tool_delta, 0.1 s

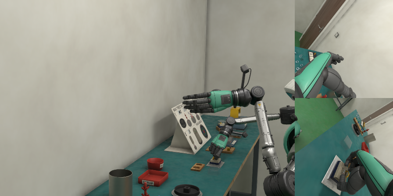R 380 668 2036, -30 95 7, -37 -5 -93, 15, tips 17 26 106, 17 68 108, 7 43 74, -10 40 66, -22 39 59. L 176 228 1425, -79 13 60, 60 -2 80, 96, tips 15 12 123, 21 -106 124, 4 -106 125, -13 -107 122, -28 -104 102. Base. Camera 696, 0 16 99, 100 -1 0

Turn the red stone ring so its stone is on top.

R501501502500500500501t500500500i500500500m500500500r500500500l500500500 L500500500 B500500500
